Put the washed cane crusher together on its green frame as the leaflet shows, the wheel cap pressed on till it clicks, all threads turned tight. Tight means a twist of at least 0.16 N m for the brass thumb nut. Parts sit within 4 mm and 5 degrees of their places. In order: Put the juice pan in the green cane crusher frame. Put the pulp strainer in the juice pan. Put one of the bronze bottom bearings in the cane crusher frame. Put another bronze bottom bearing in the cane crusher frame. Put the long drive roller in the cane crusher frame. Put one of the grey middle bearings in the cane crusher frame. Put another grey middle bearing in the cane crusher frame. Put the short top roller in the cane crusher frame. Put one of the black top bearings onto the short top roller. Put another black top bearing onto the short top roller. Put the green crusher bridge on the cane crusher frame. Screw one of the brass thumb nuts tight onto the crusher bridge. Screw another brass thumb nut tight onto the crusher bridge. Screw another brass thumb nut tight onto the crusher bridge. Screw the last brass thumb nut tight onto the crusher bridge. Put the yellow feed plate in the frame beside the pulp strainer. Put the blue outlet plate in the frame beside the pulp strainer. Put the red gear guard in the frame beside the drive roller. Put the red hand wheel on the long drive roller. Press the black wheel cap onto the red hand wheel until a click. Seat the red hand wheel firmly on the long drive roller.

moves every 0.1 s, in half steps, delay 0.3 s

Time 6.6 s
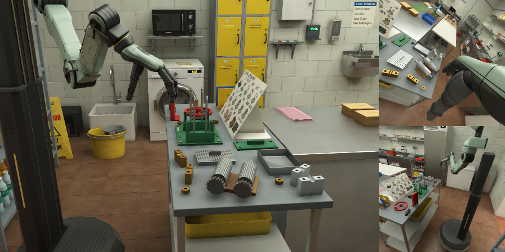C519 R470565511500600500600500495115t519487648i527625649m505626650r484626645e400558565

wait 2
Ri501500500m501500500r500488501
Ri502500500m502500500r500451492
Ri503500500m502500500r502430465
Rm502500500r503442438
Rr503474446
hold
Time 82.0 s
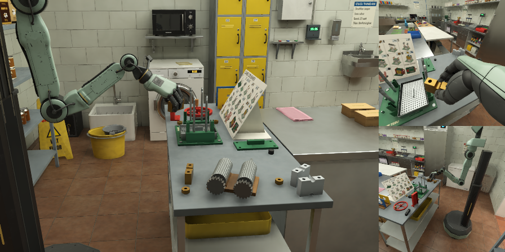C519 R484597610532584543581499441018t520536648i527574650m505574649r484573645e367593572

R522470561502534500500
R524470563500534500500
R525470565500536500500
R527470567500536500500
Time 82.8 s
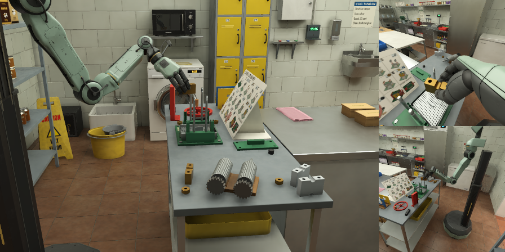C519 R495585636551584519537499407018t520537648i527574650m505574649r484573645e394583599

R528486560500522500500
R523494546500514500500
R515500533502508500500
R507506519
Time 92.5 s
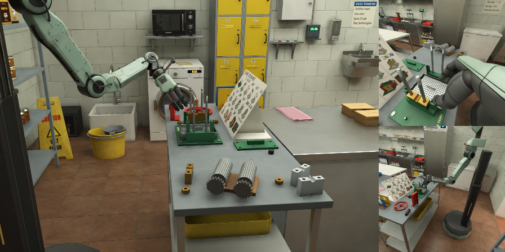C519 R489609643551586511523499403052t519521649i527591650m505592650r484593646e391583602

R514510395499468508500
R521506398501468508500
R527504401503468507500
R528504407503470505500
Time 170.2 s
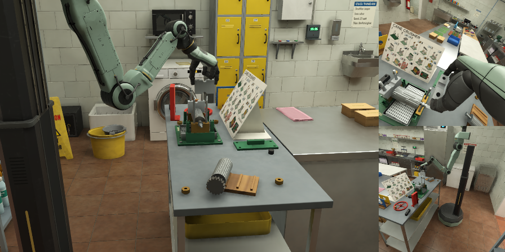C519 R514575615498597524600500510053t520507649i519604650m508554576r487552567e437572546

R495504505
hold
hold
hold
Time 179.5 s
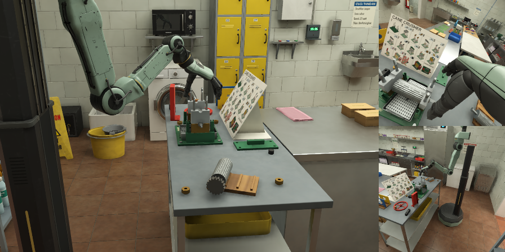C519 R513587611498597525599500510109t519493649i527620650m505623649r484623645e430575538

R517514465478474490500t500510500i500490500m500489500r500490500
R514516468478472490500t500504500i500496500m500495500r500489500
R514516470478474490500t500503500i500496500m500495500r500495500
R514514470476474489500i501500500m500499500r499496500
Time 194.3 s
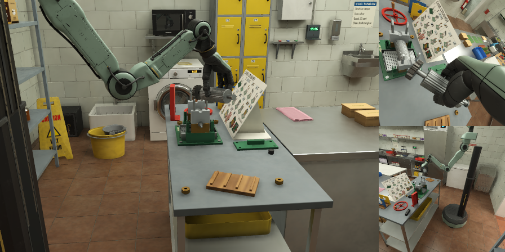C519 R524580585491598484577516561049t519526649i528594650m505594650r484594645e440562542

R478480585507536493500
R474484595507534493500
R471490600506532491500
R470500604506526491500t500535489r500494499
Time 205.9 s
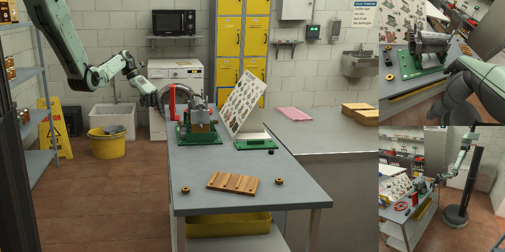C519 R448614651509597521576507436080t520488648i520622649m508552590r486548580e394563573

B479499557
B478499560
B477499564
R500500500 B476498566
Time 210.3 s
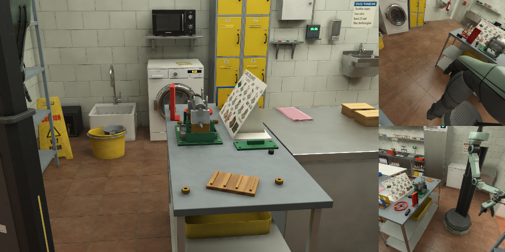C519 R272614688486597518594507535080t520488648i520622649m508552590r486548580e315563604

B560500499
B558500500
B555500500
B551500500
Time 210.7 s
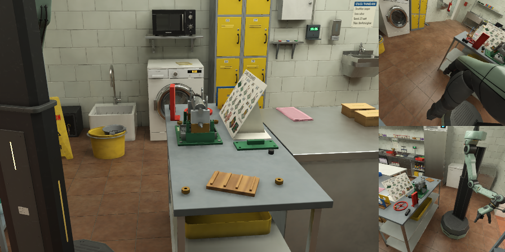C519 R279614715486597518594507535080t520488648i520622649m508552590r486548580e323563631

B546500500
B542500500
B538500500
B532500500
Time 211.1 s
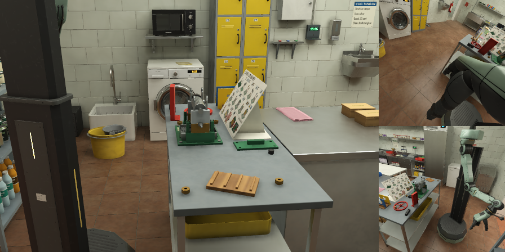C519 R287615741486597518594507535080t520488648i520622649m508552590r486548580e331563660

B526500500
B521500500
B515500500
B508500500
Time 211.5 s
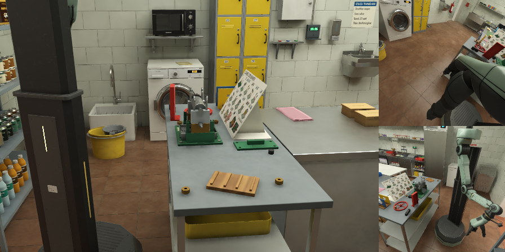C519 R291615756486597518594507535080t520488648i520622649m508552590r486548580e335563673

B503500499
B501500495
B501500490
B502500484
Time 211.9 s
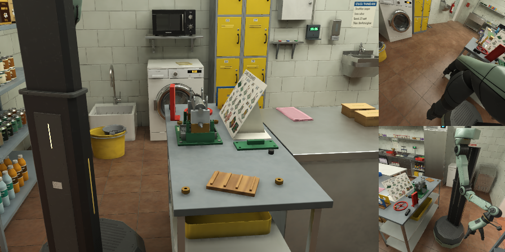C519 R292615762486597518593507535080t520488648i520622649m508552590r486548580e336563678

B503500478
R505502503500502500500 B504500472
B505500467
B505500462
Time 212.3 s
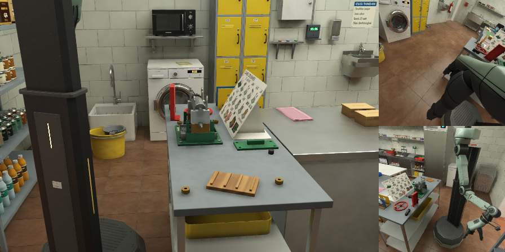C519 R297614764487597519595507531080t520488648i520622649m508552590r486548580e339563680

B506500457
B507500452
B508500448
B508500445
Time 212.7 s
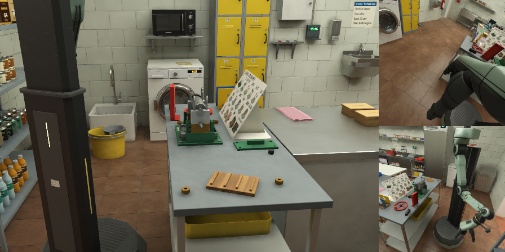C519 R314615773489597520598507520080t520488648i520622649m508552590r486548580e346563685

B508500442
R502498499 B509500438
B509500435
B509500434
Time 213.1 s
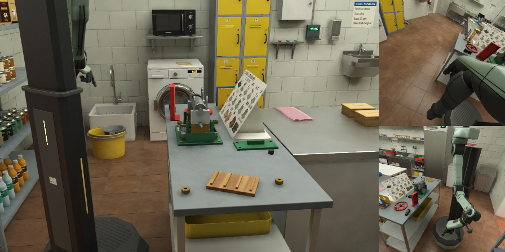C519 R340615783492597522600507504080t520488648i520622649m508552590r486548580e358563691

B510500432
B511500431
B510500430
B510500430
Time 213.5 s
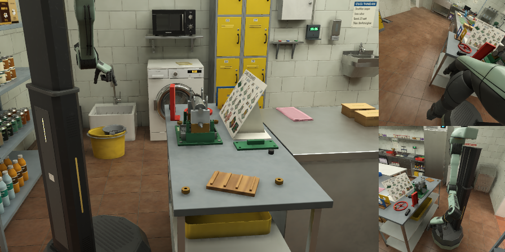C519 R373614789497597523599507485080t520488648i520622649m508552590r486548580e373563696

B510500430
B510500432
B510500433
R500500500 B509500435
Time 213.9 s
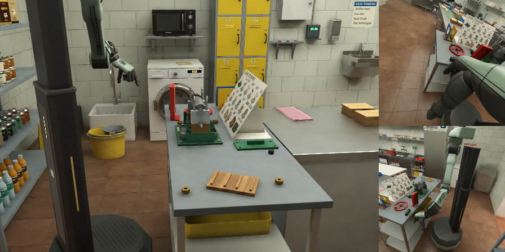C519 R406615789501597523594507467080t520488648i520622649m508552590r486548580e385563697

B509500438
B509500441
B508500444
B507500448
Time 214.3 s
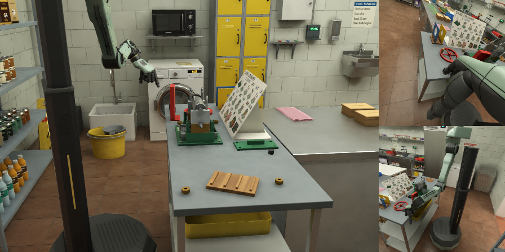C519 R440615782505597522585507448080t520488648i520622649m508552590r486548580e401563696

B507500454
B507500458
B506500463
B505500468
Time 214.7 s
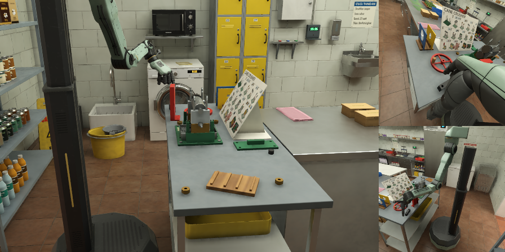C519 R469615769510597521574507433080t520488648i520622649m508552590r486548580e417563691

R498500502 B504500474
B503500480
B502500486
R498498502 B501500492
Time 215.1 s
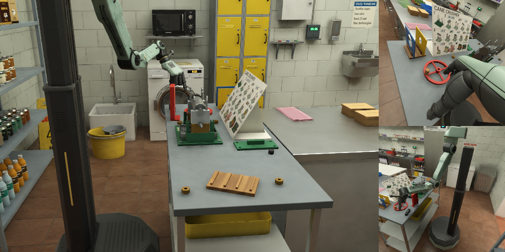C519 R485615760512597520567507426080t520488648i520622649m508552590r486548580e424563688

hold
R498500500
hold
hold
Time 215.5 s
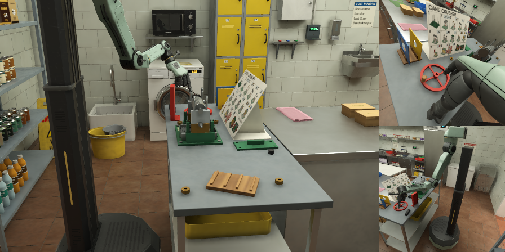C519 R490614756513597519564507423080t520488648i520622649m508552590r486548580e426563687

hold
hold
hold
hold
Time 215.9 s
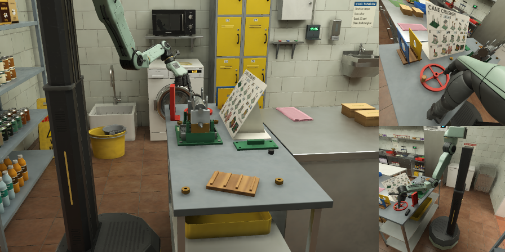C519 R490615756513597519564507423080t520488648i520622649m508552590r486548580e426563687

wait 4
R490506497500504498500
R481514493501508494500
R471520492501514490500
R465522491504518486500
R459524490504524484500
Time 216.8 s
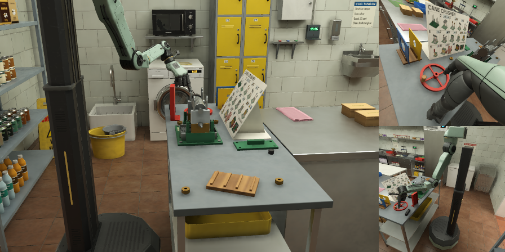C519 R488615756514597519562506422080t520488648i520622649m508552590r486548580e424564686

R457526490505526482500
R457526490505528482500
R457528490505528482500
R461530492504524484500
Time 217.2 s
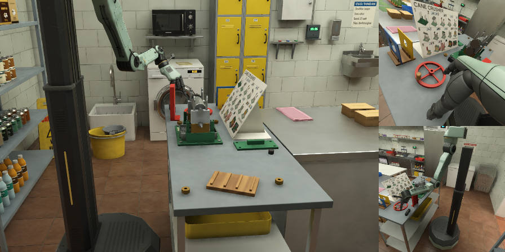C519 R481620754528594519550503413080t520488648i520622649m508552590r486548580e420565686

R467530493502520488500
R477532495501514492500
R484532496
R492526497500502500500
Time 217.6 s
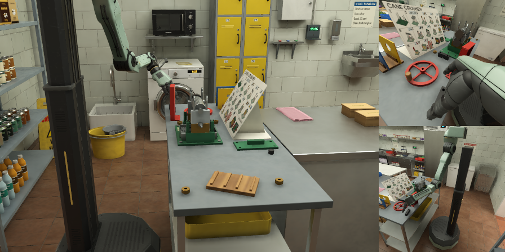C519 R473627752543589515532500405080t520488648i520622649m508552590r486548580e416564689

R496518499
hold
hold
hold
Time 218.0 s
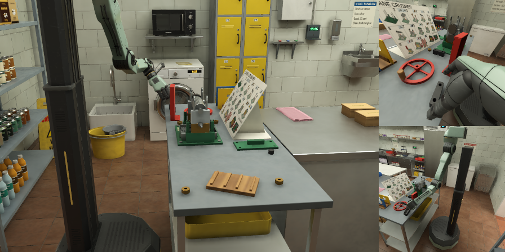C519 R470633751547587513528500404080t520488648i520622649m508552590r486548580e415563691

hold
hold
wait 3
R508516501t499508501i499496500
R514532502502502500500t499509501i499495500
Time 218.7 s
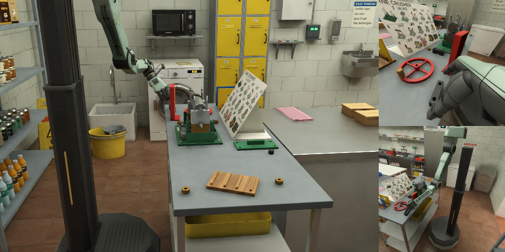C519 R470633751546588513528500404080t520488648i520622649m508552590r486548580e415563690

R510540501t500508501i500496500
R504538501t500506500i500502499
R502528500t500505500i500504498
R500516498t500505500i500505498
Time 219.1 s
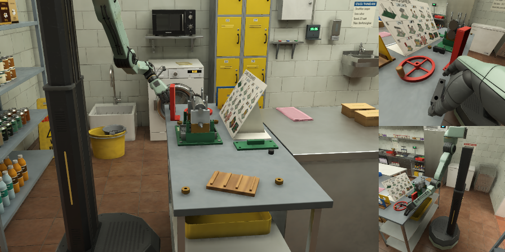C519 R472638751546588513527500404068t519496649i519614652m508552590r486548580e416562692

R500506500t500505500i500509498
Rt500505500i500509498
Rt500505500
Rt500505500
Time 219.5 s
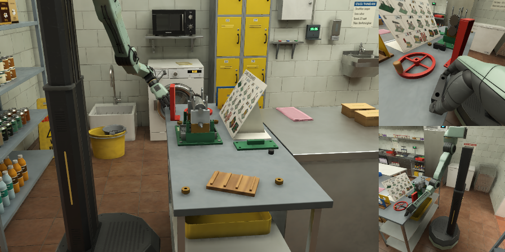C519 R472643751546588513527500404061t520502649i520613652m508552590r486548580e417560696

Rt500501500
Rt500505500i500495501m500500499r500500499
Rt500512500i500487503m500500496r500500496
Rt501520499i501480503
Rt501518499i501483502m500500496r500500496
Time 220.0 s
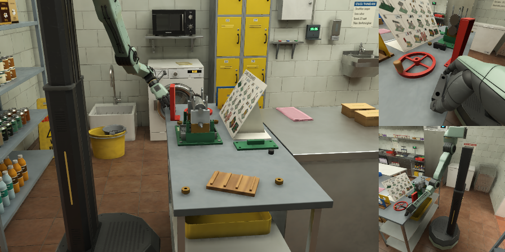C519 R472644751546588513527501404061t519506649i520621650m508552589r486548580e417560696

Rt501519498i500483501m500500496r500500497
R500498500t501520498i500484501m500500496r500500497
R500484500t501520498m500500496r500501497
R500466500m500500496r500501497
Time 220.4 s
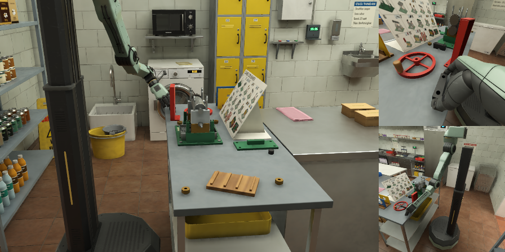C519 R472644751546588513527501404051t519512649i520611652m508553585r486548575e417560696

R502444500498494500500
R502426498498490500500m500500497r500501497
R508412497498486498500
R517404496496480497500m500501498r500501497
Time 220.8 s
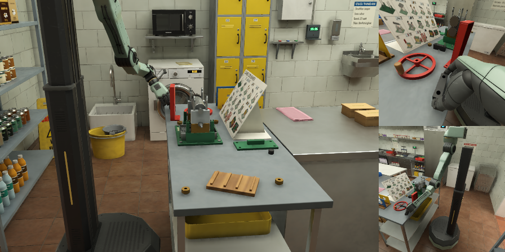C519 R472639751546588514528501404050t518512649i519610651m508553579r486549571e417562692

R529402494494476499500
R539402493494474499500
R549408483496470499500
R555414467496468501500
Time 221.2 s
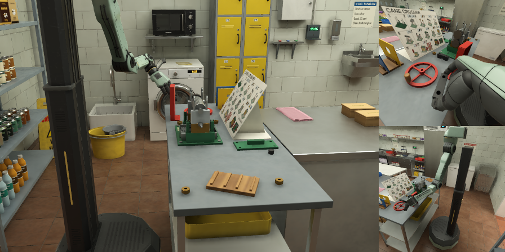C519 R475619751544588518540498408050t518512649i519610651m508553577r486550568e415567683

R554426447496468501500
R550438432498466502500
R542454417498466502500
R537466408500466502500
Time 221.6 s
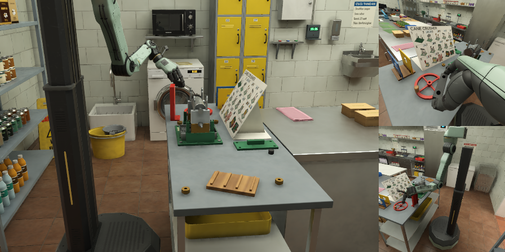C519 R484602747538590523558497418050t518512649i519610651m508554576r486551567e417570676

R532476404500464502500
R528480401502464500500
R521484406502468500500
R518486416502472500500
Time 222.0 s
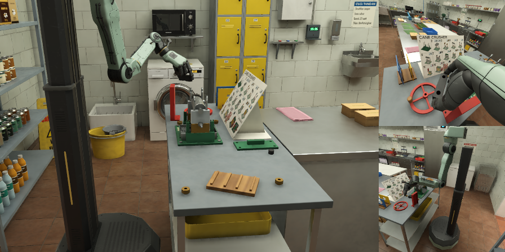C519 R493592730528591531577498437051t519512649i519610651m508554576r486551567e415575658

R517488426504474501500
R514488431504476501500
R511488435502478498500
R511490435502480498500
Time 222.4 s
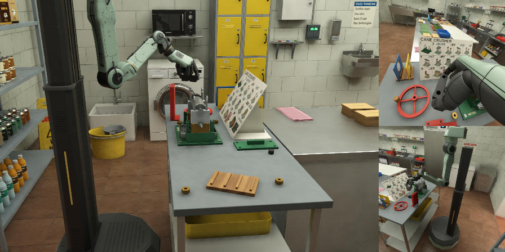C519 R499589708516591539592501461050t518512649i519610651m508554576r486551567e405577639

R511488435502480498500
R511486435502482498500
R513488437502482498500
R511488437502482498500
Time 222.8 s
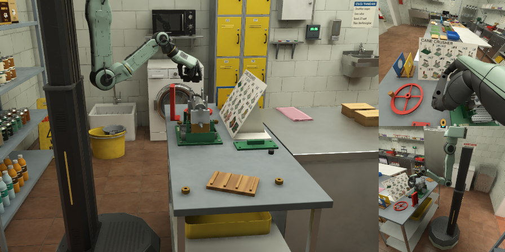C519 R501587694508590543597502477050t518512649i519610651m508554576r486551567e398576637

R512486433502482498500
R512484431502482498500
R512486431502482498500
R512488429502482498500
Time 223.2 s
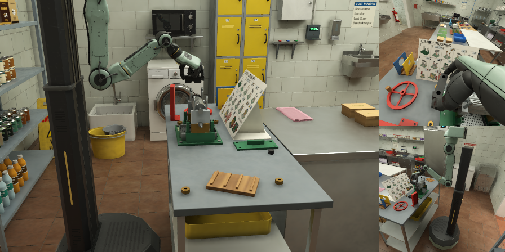C519 R504584680502589546600501492050t519512649i519610651m508554576r486551567e398576639

R510492433500486498500
R508500445500490498500t503520498r500501500
R506506460
R503508476
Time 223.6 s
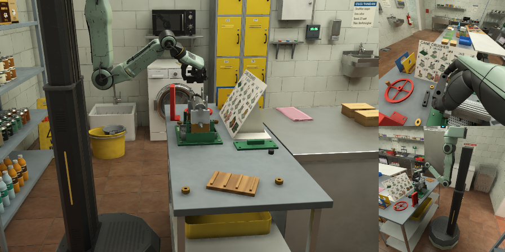C519 R506582665498588548600500506050t518512649i519610651m508554576r486551567e404577641

R502506488
hold
hold
hold
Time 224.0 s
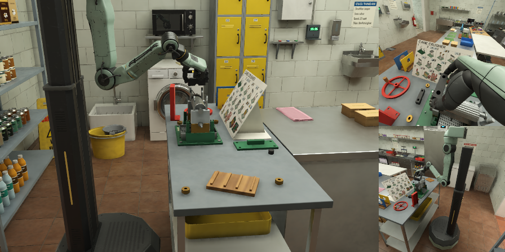C519 R507583657496587548600499509050t519512649i519610651m508554576r486551567e406577640

R498500502498498502500
R497502504496498501500
R497504506494500501500
R497508504
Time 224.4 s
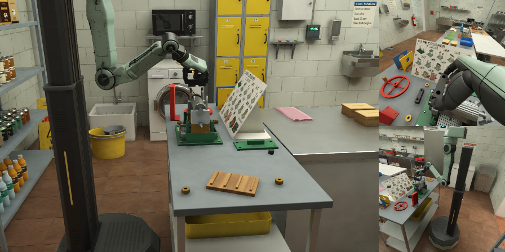C519 R507584657496588548600499509050t519512649i519610651m508554576r486551567e406577640

R498508502
R500508498
R500508498
R500510500
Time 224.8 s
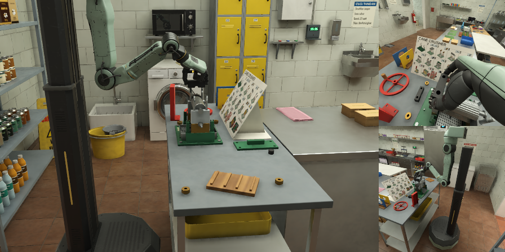C519 R507586658495589545600501510050t519512649i519610651m508554576r486551567e406577640

R498510500
R498508500
R500508500
R500508500
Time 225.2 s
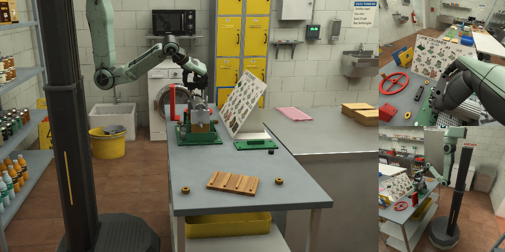C519 R507589658495589545600501510050t519512649i519610651m508554576r486551567e404577641

R500508498
R500508498
R498508500
R498508500
